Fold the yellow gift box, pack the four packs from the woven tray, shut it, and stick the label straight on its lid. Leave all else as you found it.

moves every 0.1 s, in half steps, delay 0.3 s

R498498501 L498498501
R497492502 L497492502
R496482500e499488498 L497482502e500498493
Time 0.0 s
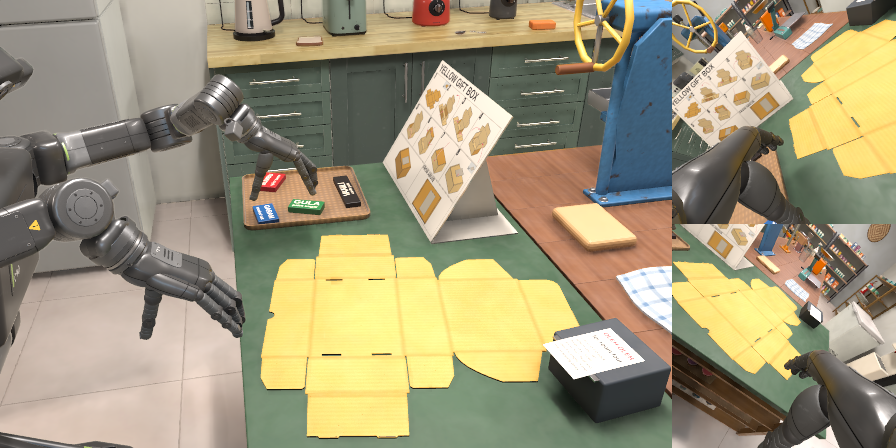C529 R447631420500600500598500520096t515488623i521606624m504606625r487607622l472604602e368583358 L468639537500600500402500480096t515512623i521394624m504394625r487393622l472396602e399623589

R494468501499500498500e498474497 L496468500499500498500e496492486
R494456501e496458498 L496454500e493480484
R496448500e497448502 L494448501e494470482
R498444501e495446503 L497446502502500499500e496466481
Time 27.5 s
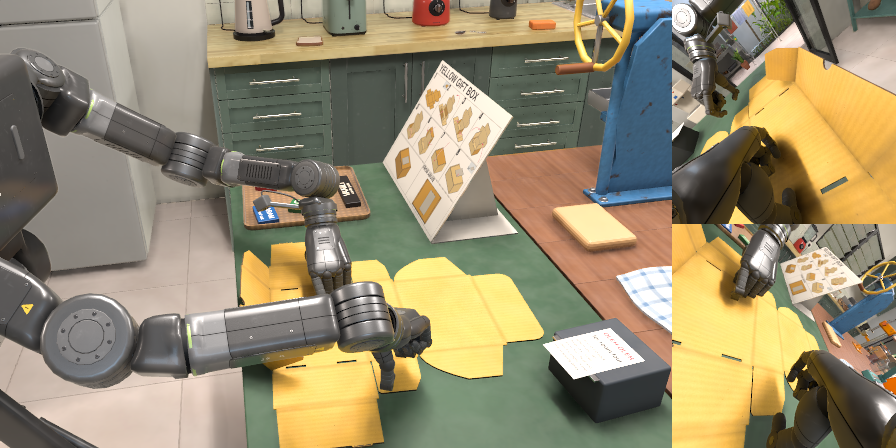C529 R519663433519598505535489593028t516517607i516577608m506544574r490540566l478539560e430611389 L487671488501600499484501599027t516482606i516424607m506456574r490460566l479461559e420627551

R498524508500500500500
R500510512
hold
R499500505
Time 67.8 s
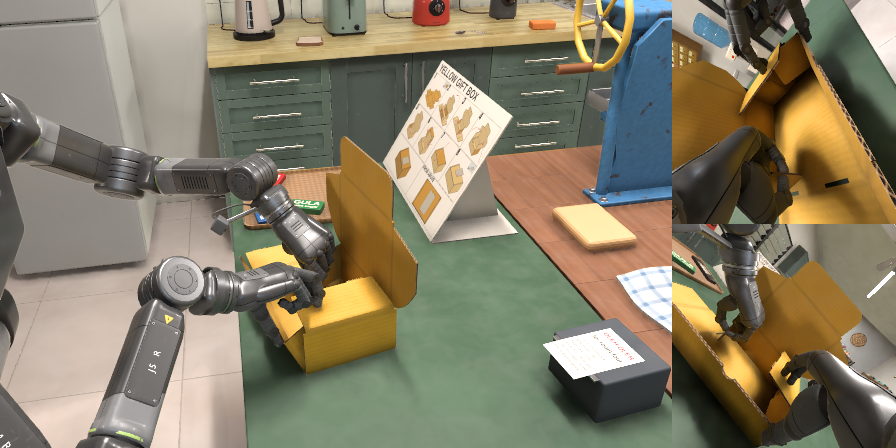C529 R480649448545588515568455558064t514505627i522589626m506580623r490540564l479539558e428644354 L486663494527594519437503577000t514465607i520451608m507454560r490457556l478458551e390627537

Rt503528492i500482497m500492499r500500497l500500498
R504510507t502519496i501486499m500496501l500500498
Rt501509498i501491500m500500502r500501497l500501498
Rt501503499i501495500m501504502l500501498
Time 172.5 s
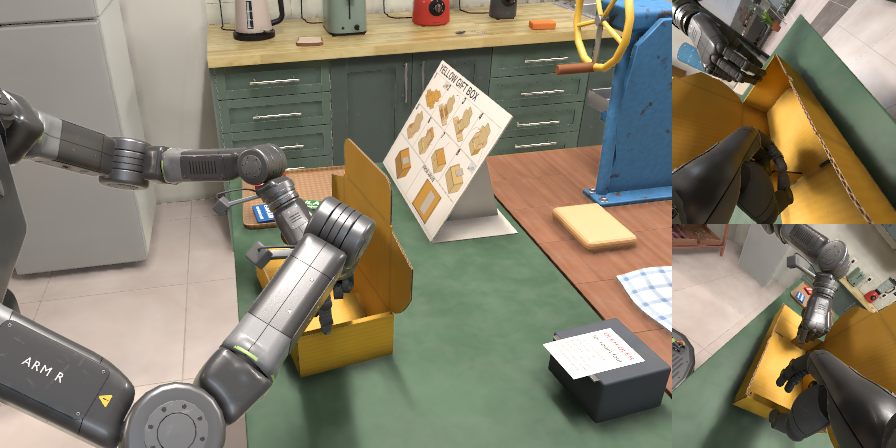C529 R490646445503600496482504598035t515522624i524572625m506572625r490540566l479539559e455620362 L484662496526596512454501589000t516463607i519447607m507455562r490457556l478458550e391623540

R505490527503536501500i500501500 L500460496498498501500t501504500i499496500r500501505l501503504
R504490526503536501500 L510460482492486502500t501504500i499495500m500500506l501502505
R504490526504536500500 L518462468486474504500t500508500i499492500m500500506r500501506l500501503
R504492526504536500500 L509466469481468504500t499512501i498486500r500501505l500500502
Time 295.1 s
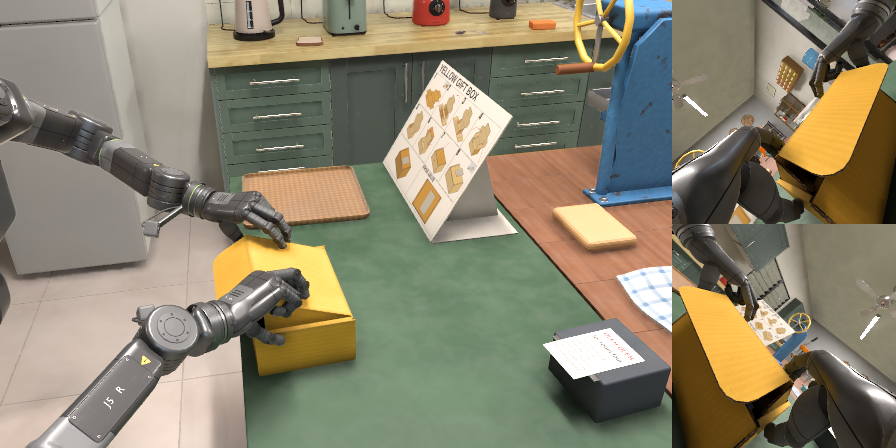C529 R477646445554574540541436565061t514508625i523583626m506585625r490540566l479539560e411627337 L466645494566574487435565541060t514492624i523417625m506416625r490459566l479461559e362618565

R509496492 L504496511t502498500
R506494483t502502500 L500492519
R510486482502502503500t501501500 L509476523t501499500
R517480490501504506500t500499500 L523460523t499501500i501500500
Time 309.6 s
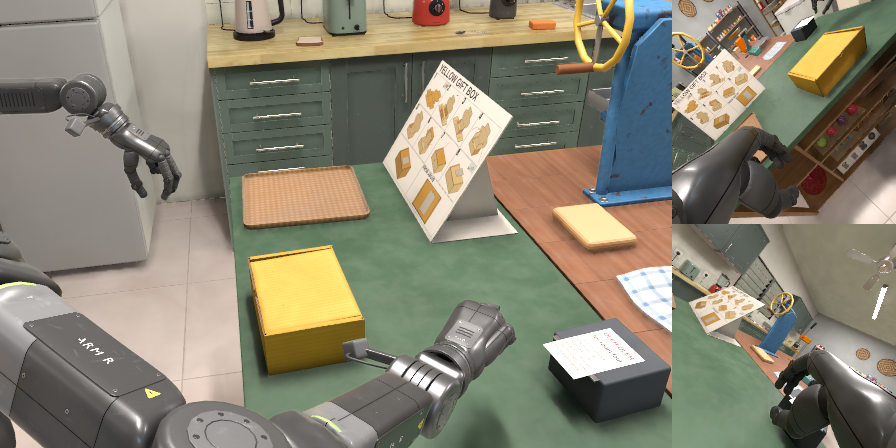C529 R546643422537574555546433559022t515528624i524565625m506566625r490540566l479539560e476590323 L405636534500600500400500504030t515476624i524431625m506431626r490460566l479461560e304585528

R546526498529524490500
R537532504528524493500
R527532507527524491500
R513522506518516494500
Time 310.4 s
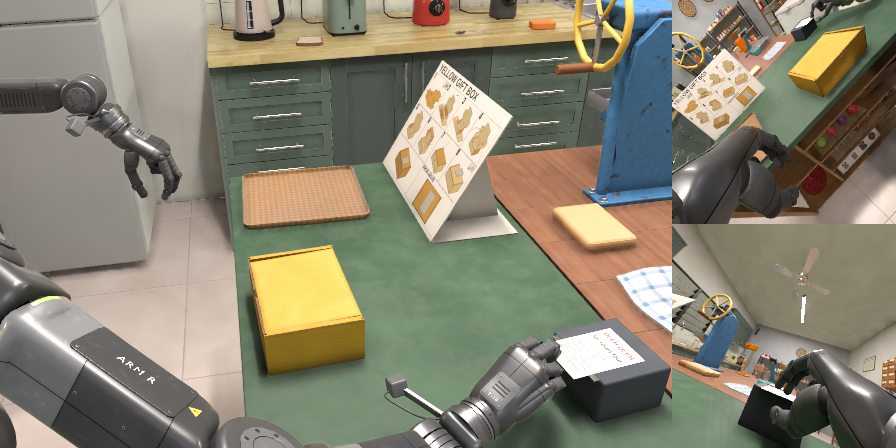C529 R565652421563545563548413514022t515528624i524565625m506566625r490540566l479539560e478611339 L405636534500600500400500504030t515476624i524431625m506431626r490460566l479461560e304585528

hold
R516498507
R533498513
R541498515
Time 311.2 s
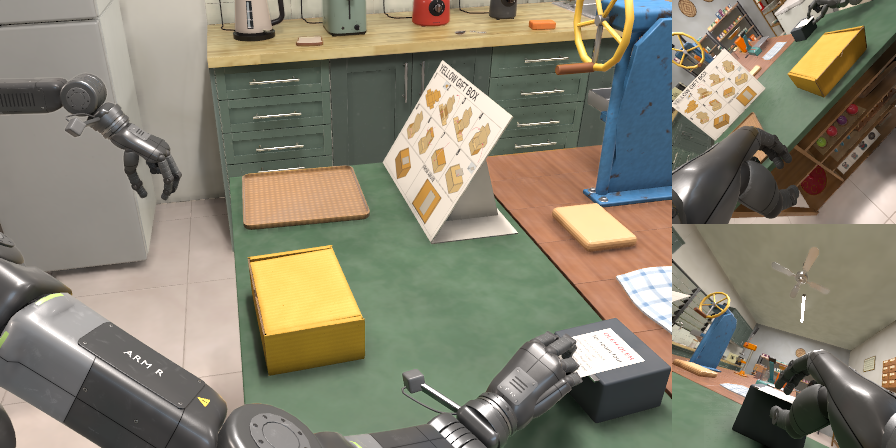C529 R571651423563545563548413514022t515528624i524565625m506566625r490540566l479539560e479613344 L405636534500600500400500504030t515476624i524431625m506431626r490460566l479461560e304585528

R500498500t500504500i500494500m500495500
Rt500504500i500494500m500495500
R501498502t500504500i499494500m500495500
Rt500504500i499495500m500495500
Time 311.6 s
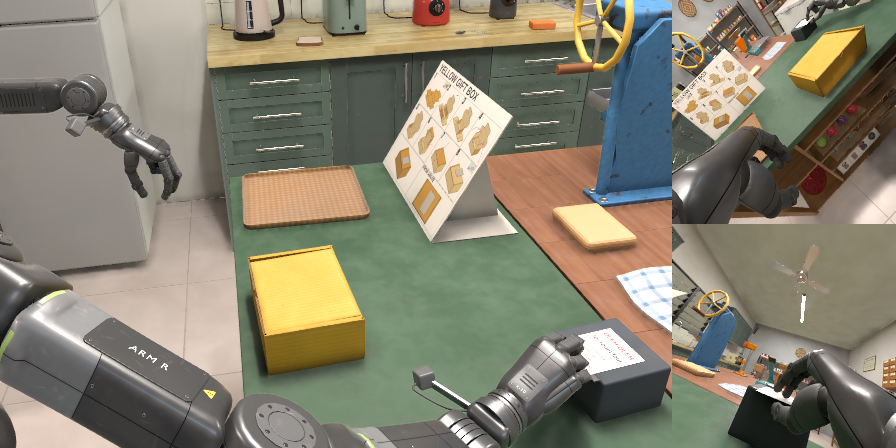C529 R574651423563545563548413514010t515534624i524559626m506559625r490540566l479539560e480613348 L405636534500600500400500504030t515476624i524431625m506431626r490460566l479461560e304585528

Rt500504500m500500499
R503500501t500502499m500498499
R504498502499498498500t502517493i498491496m499490495r500501498l500500498
R504486502500498493500t504532484i496483492m498482491r500500497l501500497
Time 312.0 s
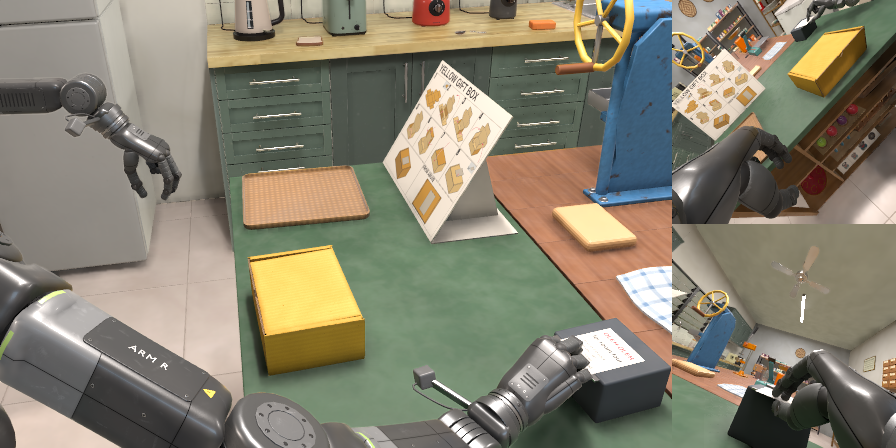C529 R574651423563545563548413514003t515536625i524552626m506556626r490540566l479539560e480613348 L405636534500600500400500504030t515476624i524431625m506431626r490460566l479461560e304585528

R503476501503500489500t506542475i494478488m498478487
R505466501503500486500t506539476r500500497l501501497
R504460500505500485500t506538477i495476487m496482489r500500497
R504452500505500485500t505534481i494478489m498485491r500500497l500500498
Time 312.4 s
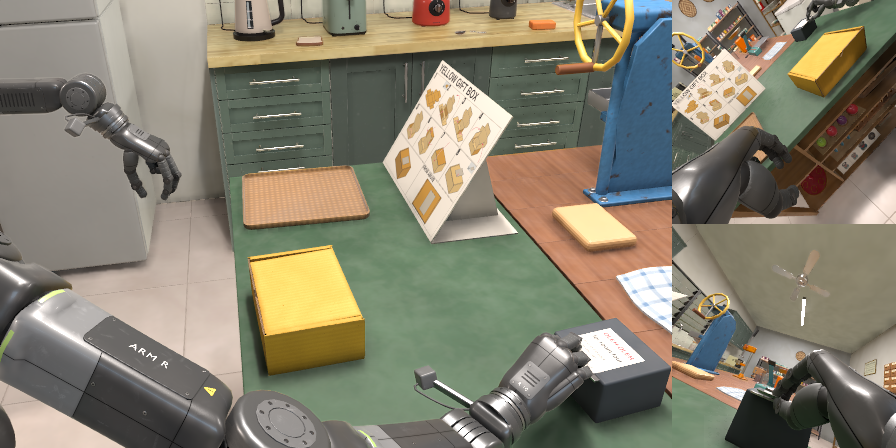C529 R574649424564543564545412514000t515541623i521551625m508552624r490540564l479539558e481613349 L405636534500600500400500504030t515476624i524431625m506431626r490460566l479461560e304585528

R505448501504500484500t504533482i494479489r500500497l500500498
R501438502504500484500t503526487i495483492m498488493l500500498
R497434499505500485500r500501497l500501498e508476486
R486436497506498487500l500501498e504476475
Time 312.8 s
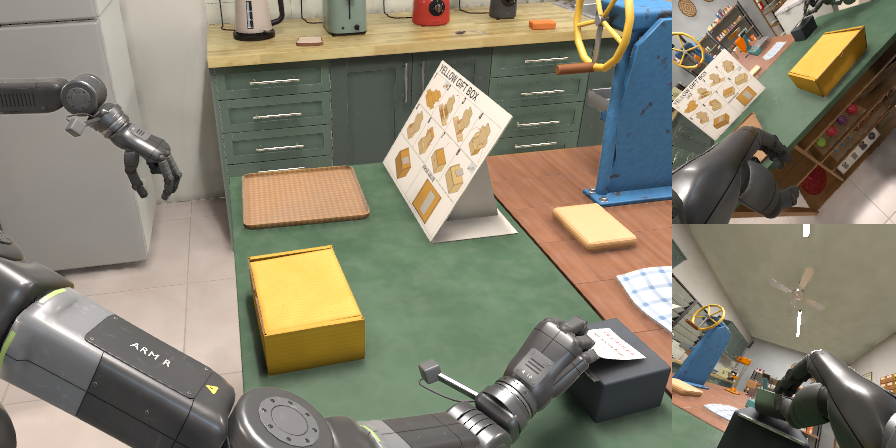C529 R576641424568534565536407512000t516542623i524550626m506552625r490540561l479540555e481612349 L405636534500600500400500504030t515476624i524431625m506431626r490460566l479461560e304585528

R468444493505494488500i495483491r500501498l500501498e500478465
R436468489502488492500
R408486482502480496500
R395498481502476499500t503530484i494482491m496485491r500501499l500501499
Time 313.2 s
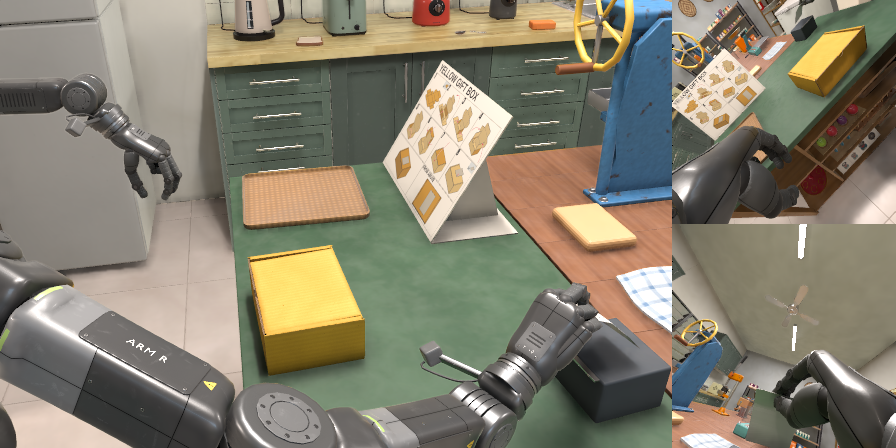C529 R575628424570524567525404508000t516542623i523551626m509552625r490541558l478541552e482608346 L405636534500600500400500504030t515476624i524431625m506431626r490460566l479461560e304585528

R391500481500476500500t504534481i493481490m496482489
R390502484500476500500t505537477i493478488m496480487r500501499
R390502484500474500500i494477487r499502499
R391502485500474500500t506536478
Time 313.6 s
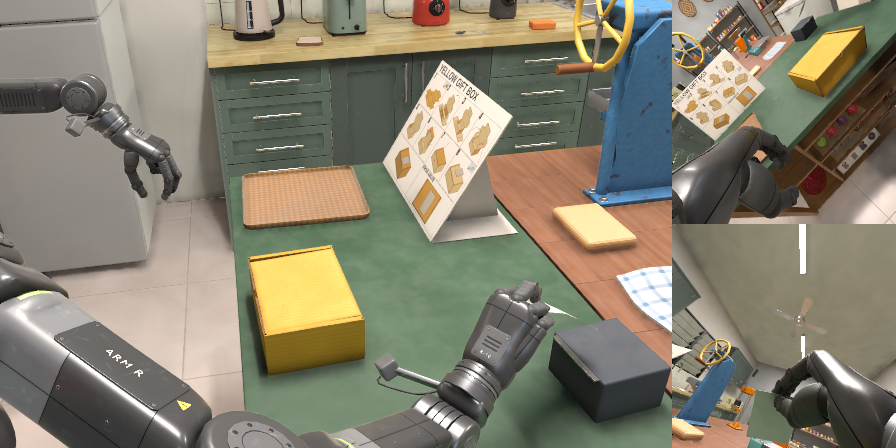C529 R556625421561522576522403511000t515542623i524550625m507552625r490541557l478542551e478603333 L405636534500600500400500504030t515476624i524431625m506431626r490460566l479461560e304585528

R393502484500474500500
R393502484500474500500
R390502484500474500500 L493498497
R390504484500474500500 L471500482
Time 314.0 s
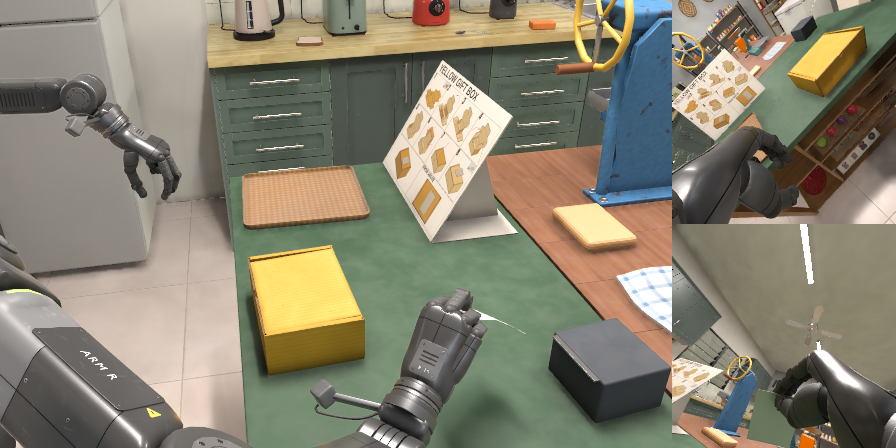C529 R532625418548522585520403514000t515543623i523550625m506552625r490543556l478542551e474595322 L405636534500600500400500504030t515476624i524431625m506431626r490460566l479461560e304585528

R393504484500474500500 L445500465
R393502484500476500500 L431498455
R391502485500476500500 L429498451
R393502484500474500500 L430500453
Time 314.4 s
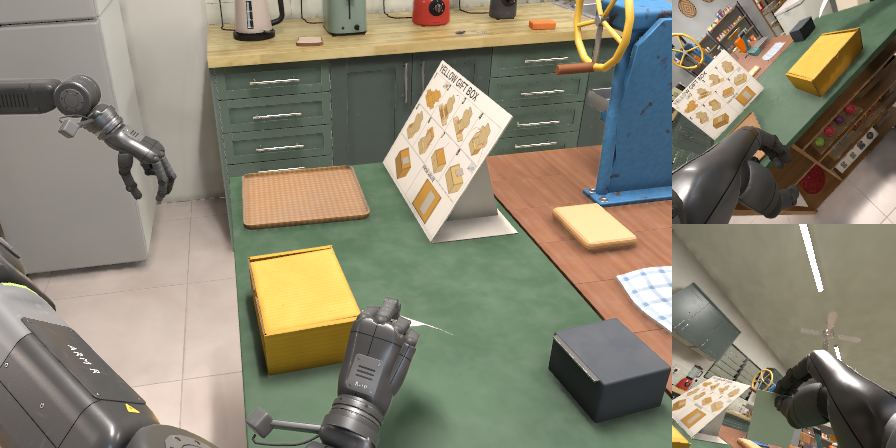C529 R509626415532522592517403518000t515543623i523550625m506552625r489543556l478542551e471588316 L401636531500600501400500504030t515476624i524431625m506431626r490460566l479461560e301584527

R401504487500476500500 L436500459
R438504493500484500500 L461500474498500501500
R478502499 L488500491
Rt505533481i494478488m498482489
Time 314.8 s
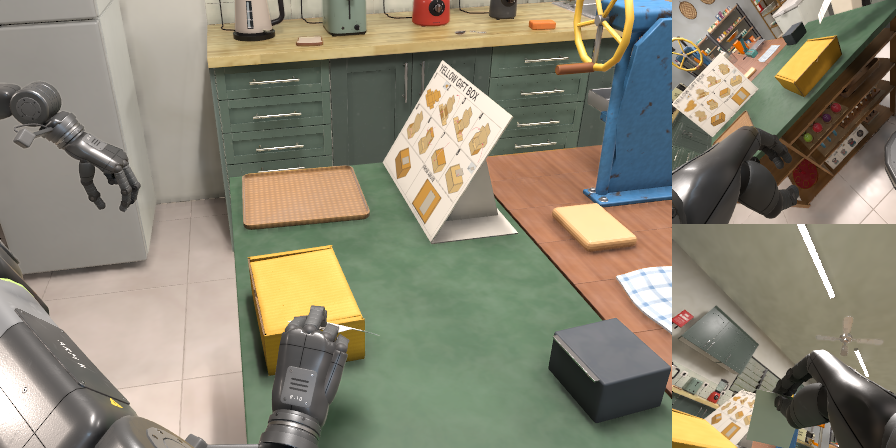C529 R486626412516522596513403520000t515543623i523550625m506552625r489543556l478542551e468583313 L386636521500600501400500504030t515476624i524431625m506431626r490460566l479461560e287579519

Rt504526486i495481490m498486491
Rt504525488i495482491m499486492
hold
L499500503
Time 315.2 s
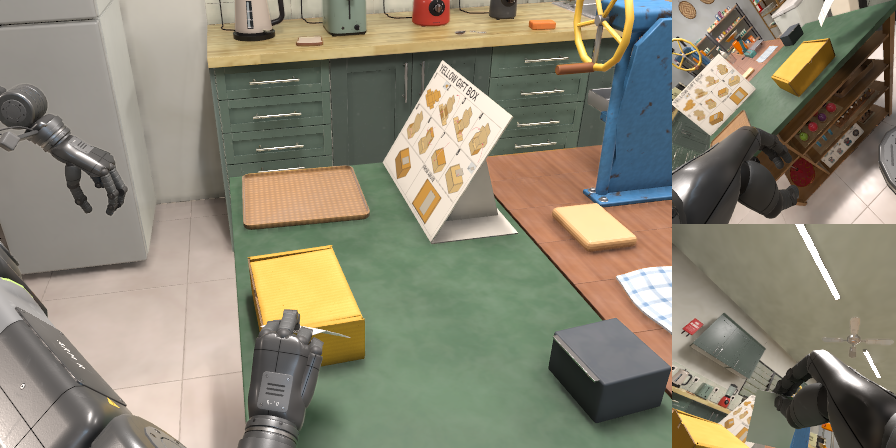C529 R480627411512522597512403521000t515542623i523550625m507552625r489543556l478542551e468582312 L382636519500600500400500504030t515476624i524431625m506431626r490460566l479461560e282577515

hold
R502500503m503488493
hold
hold
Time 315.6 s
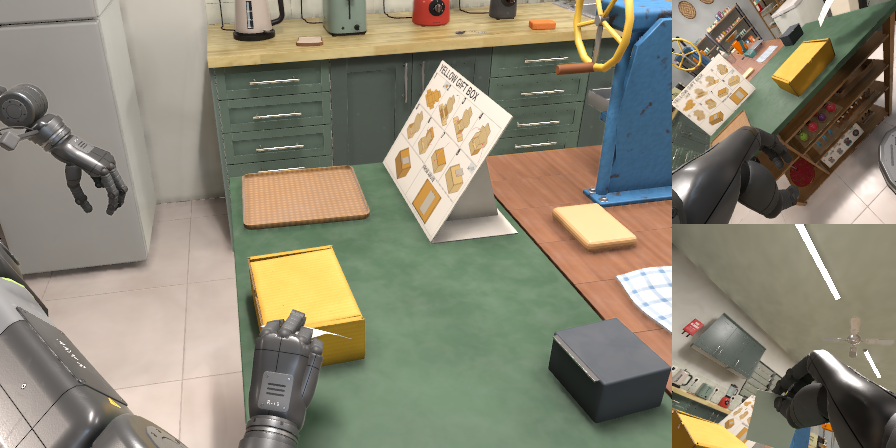C529 R480627411511522597512403521000t515541623i524550625m502551625r489543556l478542551e468582312 L382636519500600500400500504030t515476624i524431625m506431626r490460566l479461560e282577515

hold
B500502497
B500506487
Rt502526487 B499512473
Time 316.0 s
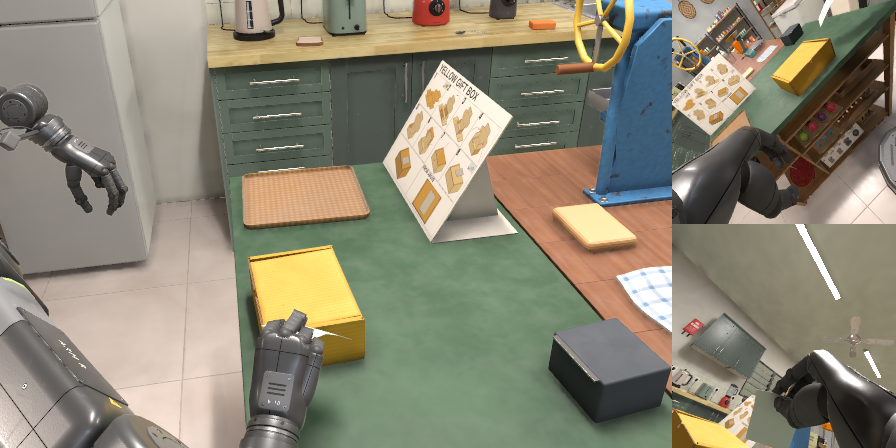C529 R480627412511522597512403521000t515541623i524550625m502551625r489543556l478542551e468582312 L382636519500600500400500504030t515476624i524431625m506431626r490460566l479461560e282577515

L499500505 B499519459
B499525447
Ri494481490m503488492 B499529437
B499531431
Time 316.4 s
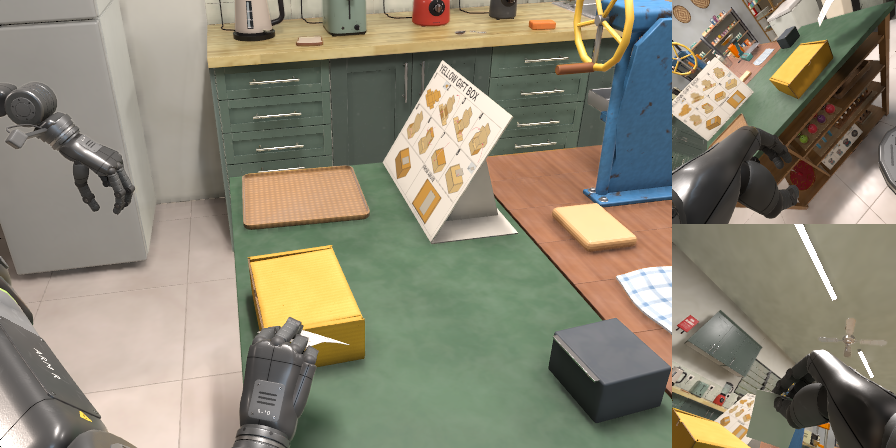C529 R478627407517522596514403520000t515541623i524550625m502551625r489543556l478542551e462582310 L386636520500600500400500510030t515476624i524431625m506431626r490460566l479461560e284577520

B499533428
Rt500526488m497490495 B499534427
B499533429
B499529435
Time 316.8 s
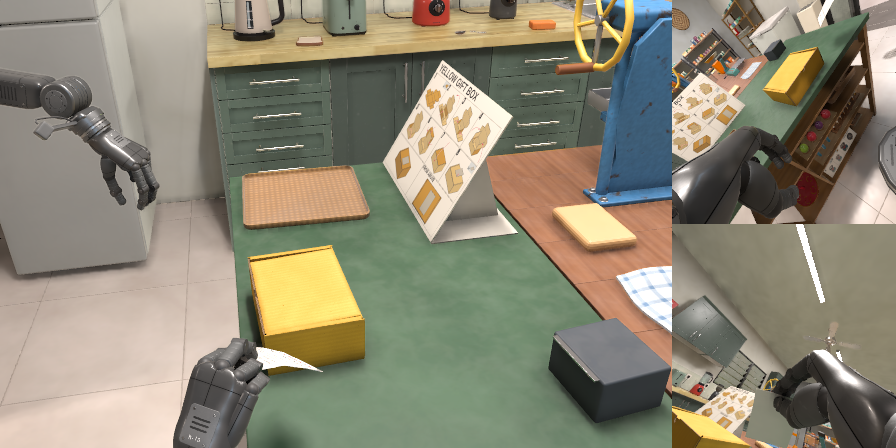C529 R467627397535522591517403517000t516541623i524550625m509551624r489543556l478542551e435582304 L398636525500600500404500529030t515476624i524431625m506431626r490460566l479461560e298576543

Rm500487492 B499526442
B499522452
B499516466
B499509479
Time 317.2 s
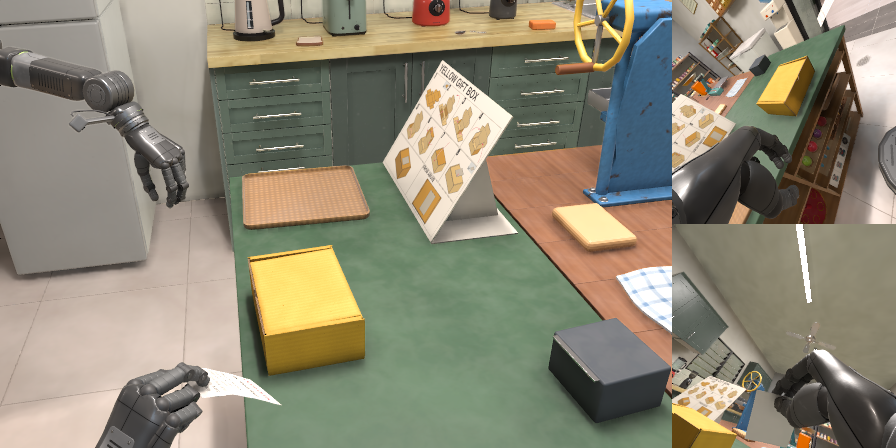C529 R453627388553522582520403513000t514542623i524550625m504552625r489543556l478542551e402582303 L412636528500600500412500548030t515476624i524431625m506431626r490460566l479461560e318577566

Rt502526487m498488493
hold
hold
hold
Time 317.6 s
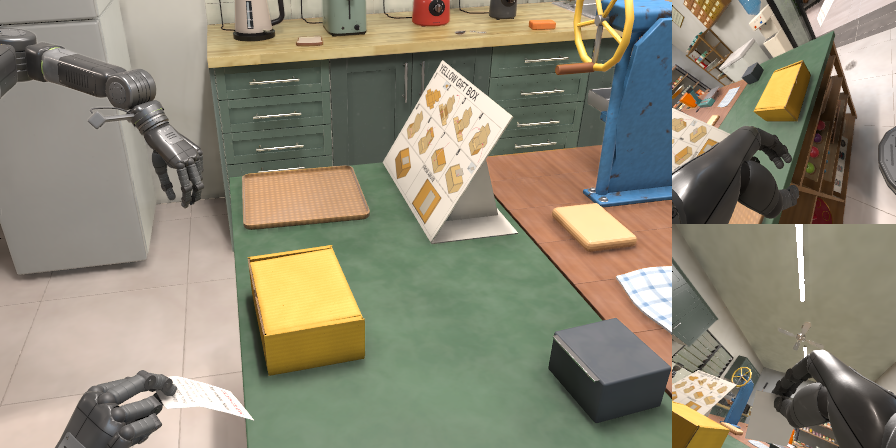C529 R446627385560522577521403512000t515541623i524550625m507552625r489543556l478542551e384582306 L419636528500600500417500556030t515476624i524431625m506431626r490460566l479461560e331577576

hold
R514498547500504500500 L536498486500510500500
R528498590500508500500 L571496467500518500500
R538498610500508500500t502527486i494480489m498487492 L591494458500522500500
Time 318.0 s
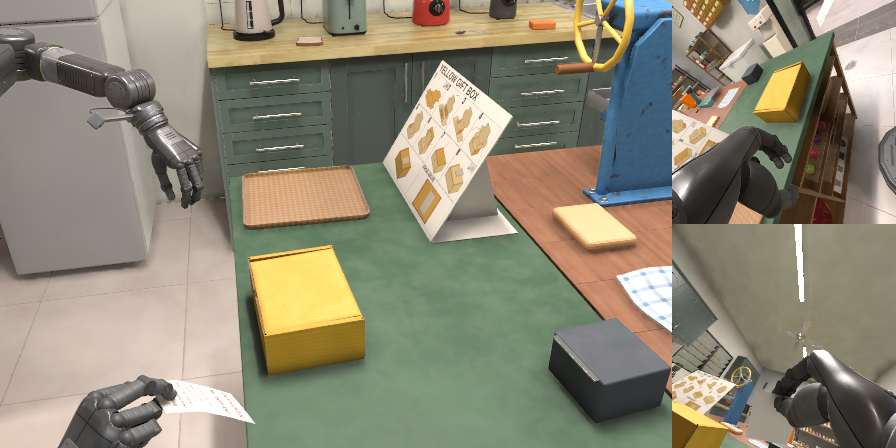C529 R447627384560522577522403511000t515542623i524550625m507552625r489543556l478542551e384582305 L419636527500600500417500556030t515476624i524431625m506431626r490460566l479461560e331577575

R537498609500508500500t503531483i493478488m498485491 L589494459500522500500
R532498609500508500500t504535480i493476486m498483489 L584492457500522500500
R529496608500510500500t505536478i493475485m499481488 L581492456500522500500
R530496610500510500500 L584494457499522498500
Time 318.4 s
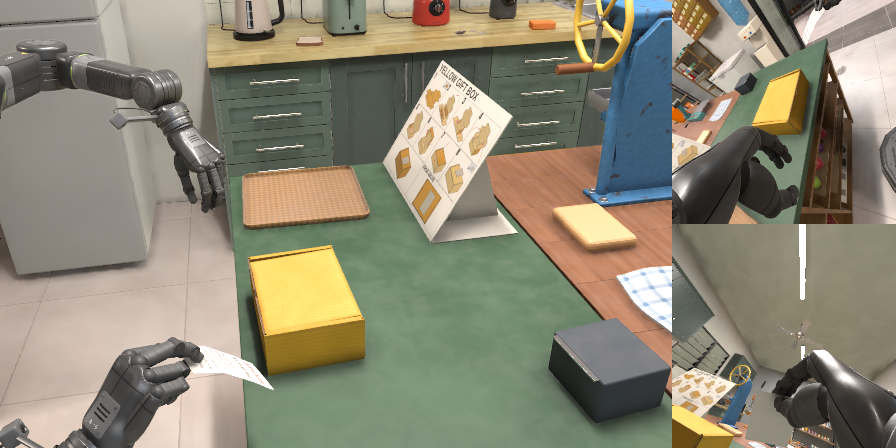C529 R452626402564522574522403510000t515542623i523550625m506552625r489543556l478542551e388592308 L433635520500600500425500566030t515476624i524431625m506431626r490460566l479461560e346583576

R532496609498510501500e545586568 L583494460499522498500e598512465
R532498609498508501500e547580579 L583494460500522500500
R533498611500508500500e544580590 L584492457500522500500
R532498609500510500500e539574598 L581492456499522498500
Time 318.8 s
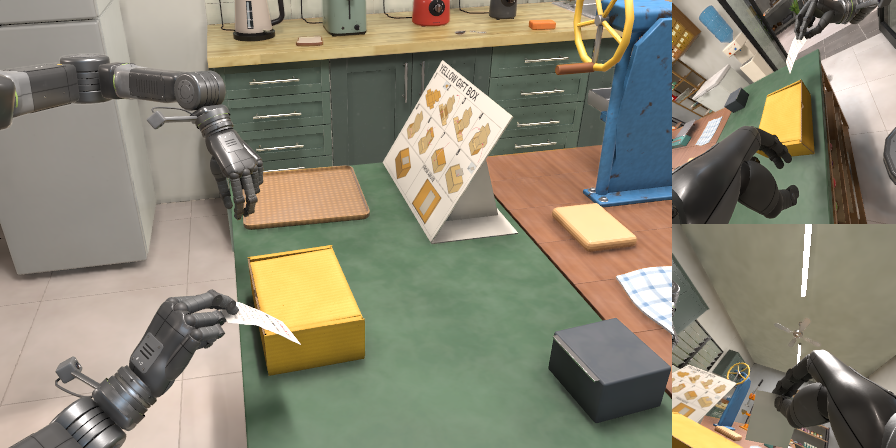C529 R459626424569522569522403508000t515542623i523550625m506552625r489543556l478542551e396612318 L450634511500600500436500577030t515476624i524431625m506431626r490460566l479461560e368589572

R530496610500510500500e539566605 L581492456501522497500
R529496608500508500500 L582492458501520497500
R528498602500508500500 L576492460500520500500
R517498564 L547494474500512500500
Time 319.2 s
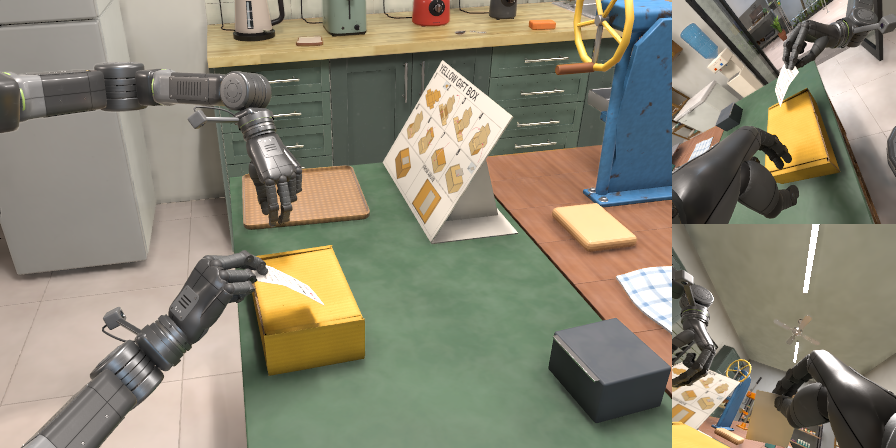C529 R467626447573522565523403507000t515542623i523550625m506552625r489543556l478542551e406628336 L468633502499600499450500587030t515476624i524431625m506431626r490460566l479461560e389591561

R504498523
L497498499501500497500
Rt503529484i494478487m499485490
Rt502524488i495480489m499487492
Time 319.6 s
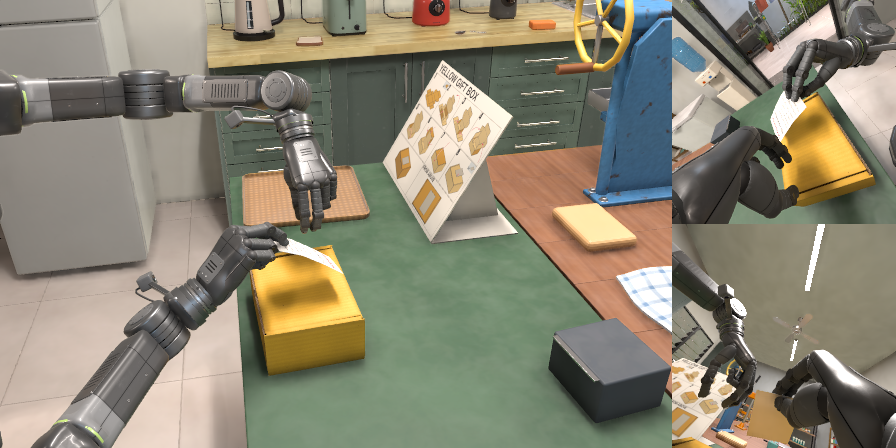C529 R473626464576522562523403506000t515542623i523550625m506552625r489543556l478542551e412637356 L482632495499600500460500592030t515476624i524431625m506431626r490460566l479461560e404591548

Rm499488493
Ri495481490m498489494
R499498498
R498498497m499488493
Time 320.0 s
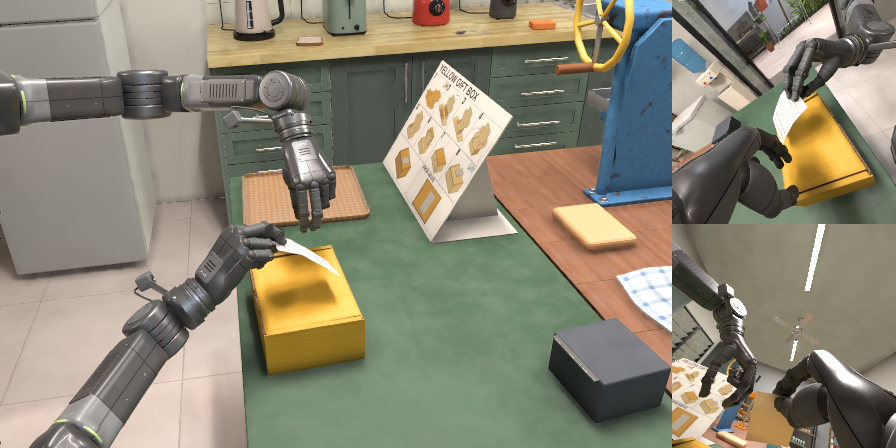C529 R472625464576522562523403506000t515541623i523549625m509552625r489543556l478542551e412637356 L481632495500600500460500592030t515476624i524431625m506431626r490460566l479461560e404591548

hold
hold
Rt505526488m503486491
hold
